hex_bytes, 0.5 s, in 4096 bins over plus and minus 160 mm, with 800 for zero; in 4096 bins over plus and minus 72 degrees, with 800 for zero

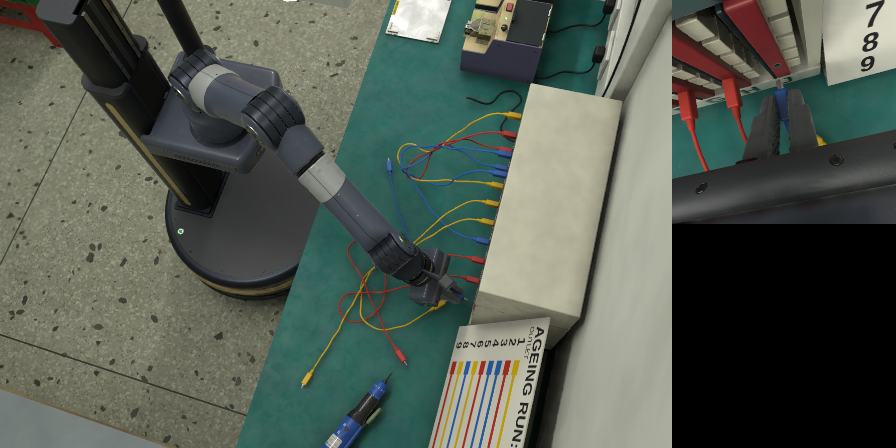R 93 1418 389, 58 80 -18, -30 0 -95, 11. Base. Camera 2248, -11 92 37, 99 11 0

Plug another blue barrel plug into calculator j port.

8C481388D800800800FFF800800800
